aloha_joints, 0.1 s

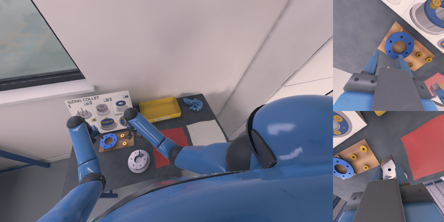R joints -28 20 87 0 -107 53, 497 9 128, 0 0 -100, -42 -91 0, 37. L joints 8 22 82 0 -103 6, 563 280 117, 1 0 -100, 24 -97 0, 54. Torso joints 810. Base. Camera 98 -28 876, 54 -22 -81, -38 -92 0
[0.134, 0.377, 1.435, 0.002, -1.805, 0.107, 0.57, -0.495, 0.344, 1.521, -0.001, -1.860, 0.924, 0.39, 0.810, 0.000, 0.000, 0.000]

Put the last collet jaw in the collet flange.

[0.134, 0.375, 1.437, 0.002, -1.805, 0.107, 0.57, -0.515, 0.315, 1.569, 0.000, -1.879, 0.796, 0.29, 0.811, 0.000, 0.000, 0.000]
